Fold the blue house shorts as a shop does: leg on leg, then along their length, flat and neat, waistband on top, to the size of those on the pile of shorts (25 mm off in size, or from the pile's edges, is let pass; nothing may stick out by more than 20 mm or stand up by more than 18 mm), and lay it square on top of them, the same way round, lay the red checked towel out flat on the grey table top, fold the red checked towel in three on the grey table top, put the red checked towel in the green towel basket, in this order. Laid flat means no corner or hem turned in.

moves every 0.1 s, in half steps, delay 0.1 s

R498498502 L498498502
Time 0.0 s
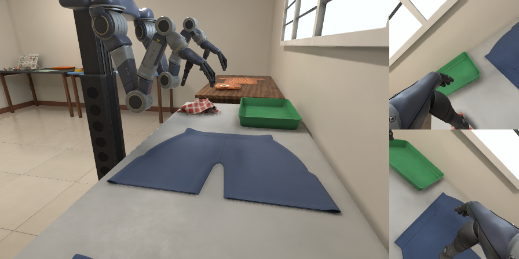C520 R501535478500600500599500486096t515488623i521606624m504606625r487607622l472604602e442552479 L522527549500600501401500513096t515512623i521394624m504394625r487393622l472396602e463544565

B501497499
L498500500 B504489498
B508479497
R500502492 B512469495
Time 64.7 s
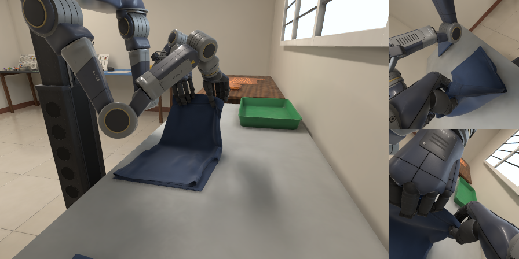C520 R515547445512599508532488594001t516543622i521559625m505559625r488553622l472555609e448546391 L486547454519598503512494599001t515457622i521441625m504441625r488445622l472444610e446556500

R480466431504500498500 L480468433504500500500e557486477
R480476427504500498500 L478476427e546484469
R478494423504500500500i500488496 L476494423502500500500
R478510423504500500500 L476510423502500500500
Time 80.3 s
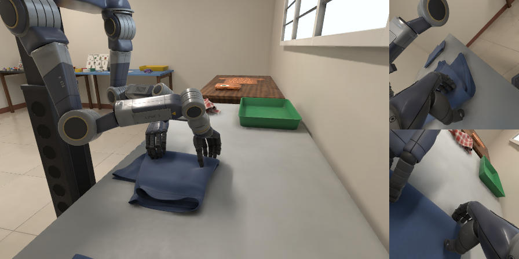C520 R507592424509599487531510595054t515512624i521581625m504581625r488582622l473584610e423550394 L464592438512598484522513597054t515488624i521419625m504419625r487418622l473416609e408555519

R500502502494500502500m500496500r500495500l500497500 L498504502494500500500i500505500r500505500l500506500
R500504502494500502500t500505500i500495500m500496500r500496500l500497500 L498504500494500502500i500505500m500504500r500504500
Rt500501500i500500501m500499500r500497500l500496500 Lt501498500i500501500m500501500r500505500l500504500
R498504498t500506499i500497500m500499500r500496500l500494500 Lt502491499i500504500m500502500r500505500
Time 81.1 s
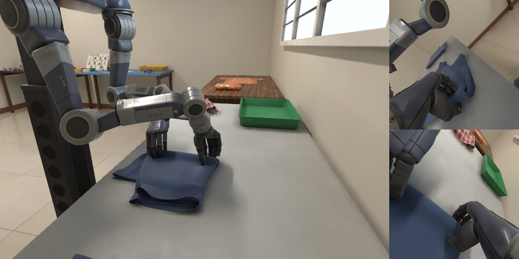C520 R507592424508598483531514594027t516529623i521568624m504572624r488572622l473574610e424550394 L464593438511597480522517596021t516466621i521431624m504429624r488429622l472427609e407555519

R498500502494500502500t501513497i500493499m500493500r500494500l500494500 L498500504494500500500t501492499i500509499m500506500r500505500l500505500
R498500504492500502500i500493499m500494499l500495500 L500500504492500500500t501491498i500509499m500506500r500505500l500504500
R498500504490500503500t501511497i499493498m500495499r500495500l500495500 L500502504492500502500t501490497i500510498m500506499r500505500l500505500
R500500502492500502500i499493498m500495499r500495500l500495500 L498502502492500502500t501493497m500505499r500505500l500505500
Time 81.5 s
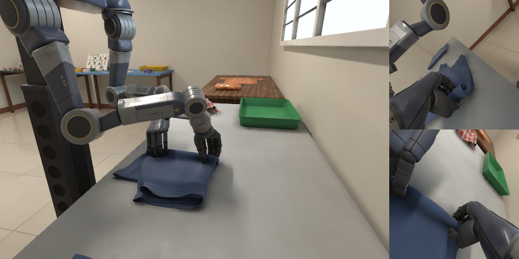C520 R507592424506598479531518593010t516539621i521563624m504565624r488566622l472568610e426549394 L464592438511596476522522595010t516460621i521436624m504435624r488435622l472432609e406554520

Rt501506498i500494499m500497500 Lt501496499i499506499r500504500l500505500
R498500500t500502500i500496500r500496500 Lt500500501i499504499m500502500r500503500
Rt500501500l500498500 Lt500502501i500502500
Rt500499501i500498500m500499501r500497500 Lt500503501m500501501r500502499l500501500
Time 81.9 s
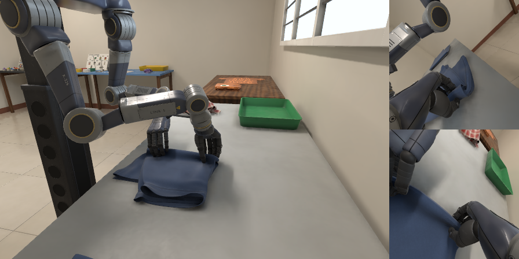C520 R507592425505597477531521593008t516538621i521561624m504563624r488562622l472563610e426549394 L464592438510596473521525595010t515463622i521438624m504437624r487439622l472438609e405554520

Rt500497501i500499500m500500501r500497499l500498500 Lt500503501i500501500r500502499l500502500
Li500501500
R498502500496500500500t500505499i500495499m500498499r500497499l500498500 L500500500498500500500t501494498i500504499m500502499
R498502500492500502500t501513496i500491498m500496499r500498500 L500500500494500500500t502485495i500509498m500504498r500501500
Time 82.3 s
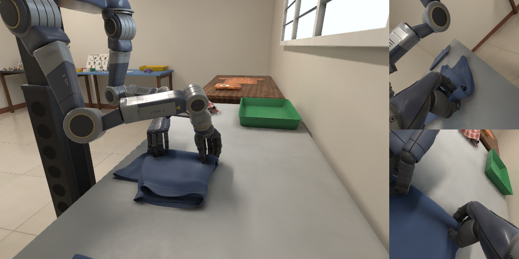C520 R507592425505597476531522593010t516537622i521561624m504562625r487560622l472561610e426549394 L464592438510596472521525594013t515466623i521438625m504438625r487441621l472440609e405554520

R500500500492500502500t501515495i500491497m500495498 L498502502492500500500t502482493i500510497m500505498
R500500500492500502500t501515495i499491497m500495499r500498500l500499500 L498502502492500502500t502485495r500501500
R498502500494500502500i499490497r500497500l500499500 L498500502494500502500t502486495i499510497m500505499r500502500l500501500
hold
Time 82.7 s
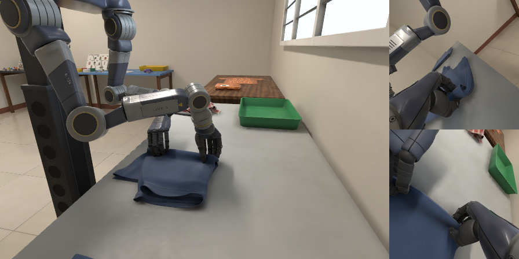C520 R507592425503595470530527591005t516539622i521560624m504560624r487559622l472559610e428548394 L464592438508594467521531593006t515461622i521439624m504439624r487441621l472440609e404554520

Rt501515494m500495498r500497499l500498500 L498502500t502486495m500505499r500502500l500502500
Ri500489497r500497499 Lt502485494i500511496m500506498r500502500
Lr500502500
Rm500495499 Lr500502500
Rt501516493r500497500l500499500
Ri499489496m500495498 Li499511497l500501500
Rt501517493m500494498 Lt502484494
Lr500502499
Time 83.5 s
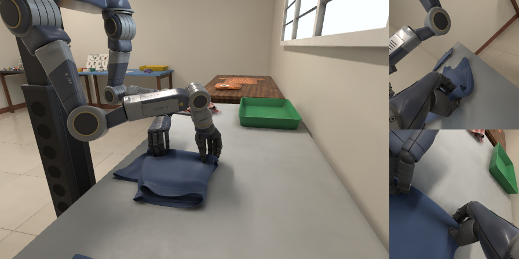C520 R507592425503595470530527591004t516539622i521559625m504558625r487556622l472557610e428548394 L464592438508594467521531593006t515461622i520440625m504440625r487443622l472443609e404554520

Rr501498499l501499500 Li500511496m501506498
R498498498 L498498498t503483494
R498488496i499488496 L498488498502500498500m501507498r501502500
R498478494502500498500 L498478496504500498500i500511496l501501500
R500470492504500498500t501514495i499491497m501496498r500498500 L498470492506500500500i499512496r500503500
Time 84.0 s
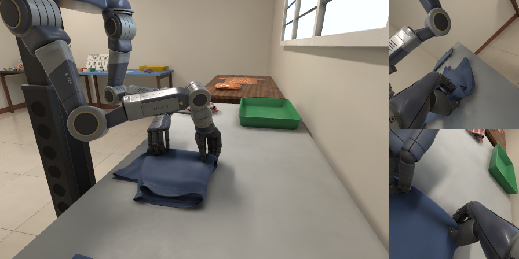C520 R507590424503596471530527591004t516539622i521558625m503558625r487555622l473556610e428548394 L464590438509594468521530593005t515461623i521441625m505441625r488443622l472443609e404554520

R498466492504500500500t500507498i500494498m501497499 L497466490506502500500t502482493
R499462490504500498500t500506499i500495499 L497464490506500498500m500507497r500503499l500501500
R499460486504500498500m500498499l500499500 L497462488506500498500
R497460484506500498500r500498499 L497460484506500500500i500512496
